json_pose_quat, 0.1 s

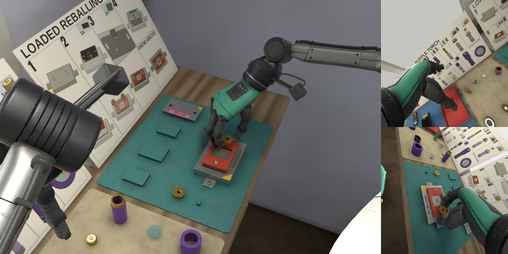R 444 -437 871, 1 -1 -100, 60 80 -1, 32, tips 15 23 124, 23 70 125, 7 71 126, -10 40 66, -21 39 60. L 521 26 1103, 0 0 -100, -100 0 0, 96, tips 15 12 123, 21 -106 124, 4 -106 125, -13 -107 122, -28 -104 102. Base. Camera 219 187 1508, 34 -65 -68, -87 -48 3
{"right": {"position": [0.444, -0.437, 0.871], "rotation": [0.005, 0.314, 0.949, -0.004], "gripper": 0.032, "thumb": [0.015, 0.023, 0.124], "index": [0.023, 0.070, 0.125], "middle": [0.007, 0.071, 0.126], "ring": [-0.010, 0.040, 0.066], "little": [-0.021, 0.039, 0.060]}, "left": {"position": [0.521, 0.026, 1.103], "rotation": [0.000, 0.707, -0.707, 0.000], "gripper": 0.096, "thumb": [0.015, 0.012, 0.123], "index": [0.021, -0.106, 0.124], "middle": [0.004, -0.106, 0.125], "ring": [-0.013, -0.107, 0.122], "little": [-0.028, -0.104, 0.102]}, "base": [0.000, 0.000, 0.000]}

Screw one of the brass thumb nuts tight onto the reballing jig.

{"right": {"position": [0.445, -0.436, 0.871], "rotation": [0.003, 0.081, 0.997, -0.001], "gripper": 0.033, "ring": [-0.010, 0.040, 0.065]}, "left": {"position": [0.521, 0.026, 1.102]}}
